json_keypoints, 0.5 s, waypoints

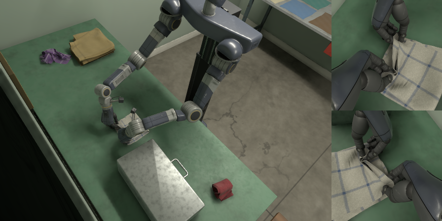R 576 -43 826, -43 4 -90, 72 62 -32, 0, tips 14 49 121, 20 59 126, 4 53 123, -13 50 122, -28 53 109. L 563 67 827, -43 -5 -90, -72 61 32, 0, tips 19 -47 122, 23 -57 126, 4 -53 125, -13 -48 122, -27 -50 109. Base. Camera 936 664 2041, -43 -40 -80, -77 63 10
{"right": {"points": [628.0, -47.6, 934.5, 568.9, -49.3, 829.6, 583.3, -36.9, 823.2], "thumb": [14.2, 49.3, 120.5], "index": [20.3, 58.5, 126.1], "middle": [3.8, 53.4, 123.3], "ring": [-12.5, 50.3, 121.6], "little": [-27.6, 53.1, 109.2]}, "left": {"points": [614.8, 72.7, 934.7, 555.7, 73.4, 829.8, 570.2, 61.1, 823.4], "thumb": [18.6, -47.0, 121.6], "index": [23.4, -57.3, 126.3], "middle": [4.2, -53.1, 125.1], "ring": [-12.8, -48.5, 121.9], "little": [-27.5, -50.4, 109.1]}, "base": [0.0, 0.0, 0.000]}

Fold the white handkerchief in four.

{"right": {"points": [631.9, -49.3, 934.5, 574.1, -50.0, 828.8, 588.7, -37.7, 822.7], "thumb": [18.8, 67.1, 111.1], "index": [19.6, 39.5, 118.2], "middle": [4.4, 49.2, 121.2], "ring": [-12.6, 50.2, 121.7], "little": [-27.5, 53.8, 109.2]}, "left": {"points": [613.7, 73.8, 934.5, 555.2, 74.6, 829.2, 570.1, 62.1, 822.8], "thumb": [18.4, -67.8, 110.6], "index": [20.2, -38.9, 119.0], "middle": [4.5, -46.2, 121.4], "ring": [-12.8, -50.2, 121.9], "little": [-28.0, -52.0, 109.0]}, "base": [-0.7, -0.9, 0.000]}
